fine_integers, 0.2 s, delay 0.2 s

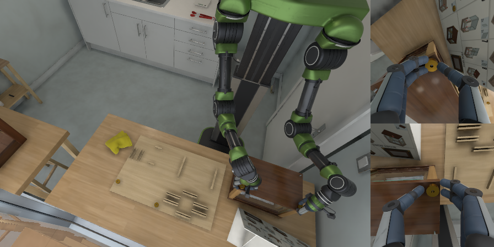R 609 98 1067, 0 -1 -100, 6 -100 1, 32, tips 0 -25 145, 12 24 147, -12 24 147. L 603 388 1066, 0 1 -100, 84 -54 0, 15, tips 0 18 144, 12 -16 146, -12 -14 146. Base. Camera 983 -137 2038, -53 -14 -83, -34 94 6
60950,9812,106706,31312,910,55,3153,0,-2467,14533,1152,2381,14663,-1152,2410,14688,60266,38838,106608,-27531,-14970,-108,1544,0,1754,14420,1152,-1554,14574,-1151,-1446,14555,0,0,0

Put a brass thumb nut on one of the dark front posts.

60910,9821,106727,31311,910,60,3196,0,-2428,14555,1151,2347,14601,-1152,2398,14694,60131,38889,106702,-29531,-10494,-88,45,0,-207,13568,1151,-3,13972,-1151,-25,14002,3,11,3
